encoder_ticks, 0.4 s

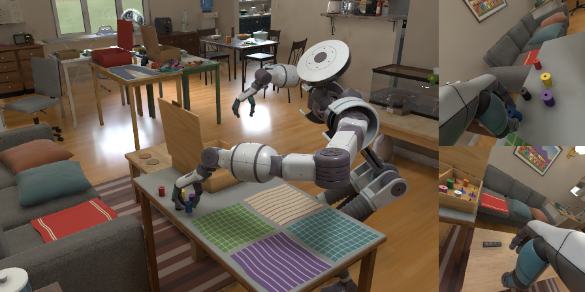R joints 129 118 -83 136 83 -62 21, 453 -525 140, 0 0 -100, 100 0 0, 59, tips 21 18 153, 30 97 155, 6 97 155. L joints 135 63 -104 104 69 -52 39, 820 333 59, 1 1 -100, -98 18 -1, 22, tips 22 -36 153, 29 -79 154, 6 -78 154. Torso joints 264. Base. Camera 804 1726 915, -8 -91 -40, -100 10 -3
3513,3387,1107,3596,2995,1342,2288,59,21,18,153,30,97,155,6,97,155,3586,2769,867,3226,2830,1460,2489,22,22,-36,153,29,-79,154,6,-78,154,264,0,0,2048

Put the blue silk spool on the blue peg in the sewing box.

3514,3388,1108,3596,2995,1341,2288,59,21,18,153,30,97,155,6,98,155,3645,2781,877,3256,2877,1406,2473,18,22,-39,152,29,-77,154,6,-79,154,263,0,0,2048
